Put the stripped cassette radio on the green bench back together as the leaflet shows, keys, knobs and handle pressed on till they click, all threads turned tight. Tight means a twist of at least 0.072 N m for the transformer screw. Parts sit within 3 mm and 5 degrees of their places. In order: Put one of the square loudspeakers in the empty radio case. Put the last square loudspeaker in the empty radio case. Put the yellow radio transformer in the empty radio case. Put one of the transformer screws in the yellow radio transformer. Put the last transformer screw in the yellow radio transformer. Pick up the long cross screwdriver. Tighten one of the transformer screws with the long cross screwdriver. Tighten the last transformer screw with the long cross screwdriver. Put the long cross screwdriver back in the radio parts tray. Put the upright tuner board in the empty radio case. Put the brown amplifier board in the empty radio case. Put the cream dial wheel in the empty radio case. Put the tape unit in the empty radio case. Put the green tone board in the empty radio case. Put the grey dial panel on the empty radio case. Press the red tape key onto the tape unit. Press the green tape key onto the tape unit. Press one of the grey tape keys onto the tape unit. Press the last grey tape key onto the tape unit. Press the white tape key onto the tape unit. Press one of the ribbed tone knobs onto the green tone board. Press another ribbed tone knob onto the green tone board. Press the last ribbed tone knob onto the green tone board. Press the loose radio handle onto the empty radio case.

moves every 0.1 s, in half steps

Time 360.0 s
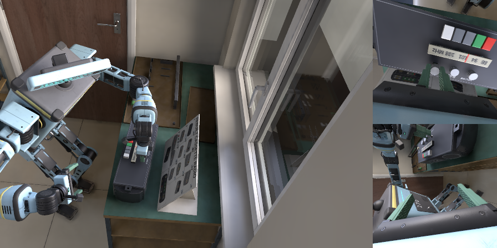C548 R427813435527552581517580443108e336796399 L490836483501600498509502600021e477791559

L500502500
L500506500
L500508500
L500510500
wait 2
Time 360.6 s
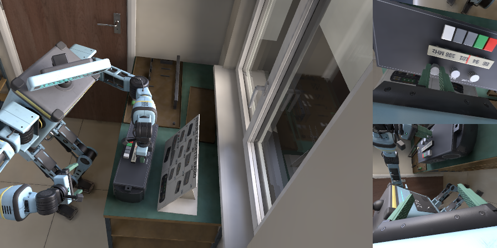C548 R427813435527552581517580443108e336796399 L490837483501600498509502600021e477792559

L501500501
L501504501
L500510500
L500512500
